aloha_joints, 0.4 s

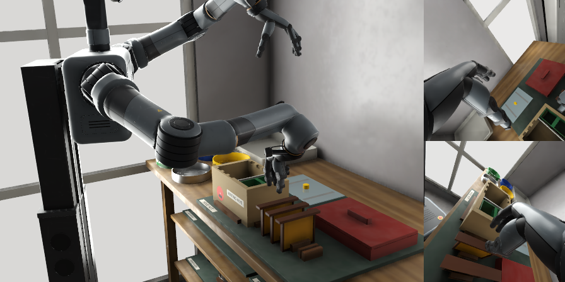R joints 42 62 -44 98 111 -72 -68, 527 -180 160, -1 8 -100, -16 98 9, 32, tips 17 23 123, 26 71 125, 6 71 124, -13 40 67. L joints 102 45 -58 80 -107 94 -126, 580 -9 519, 0 0 -100, -100 0 0, 96, tips 17 13 122, 29 -106 123, 6 -107 125, -18 -107 121. Torso joints 789. Base. Camera 217 -1350 659, 11 95 -29, 99 -12 -4
[1.782, 0.790, -1.009, 1.399, -1.859, 1.641, -2.192, 1.00, 0.017, 0.013, 0.122, 0.029, -0.106, 0.123, 0.006, -0.107, 0.125, -0.018, -0.107, 0.121, 0.728, 1.078, -0.767, 1.709, 1.930, -1.250, -1.184, 0.33, 0.017, 0.023, 0.123, 0.026, 0.071, 0.125, 0.006, 0.071, 0.124, -0.013, 0.040, 0.067, 0.789, 0.000, 0.000, 0.000]

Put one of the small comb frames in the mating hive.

[1.782, 0.791, -1.008, 1.400, -1.859, 1.642, -2.191, 1.00, 0.017, 0.013, 0.122, 0.029, -0.106, 0.123, 0.006, -0.107, 0.125, -0.018, -0.107, 0.121, 0.752, 1.006, -0.787, 1.579, 1.940, -1.369, -1.372, 0.33, 0.017, 0.023, 0.123, 0.026, 0.071, 0.125, 0.006, 0.071, 0.124, -0.013, 0.040, 0.067, 0.789, 0.000, 0.000, 0.000]
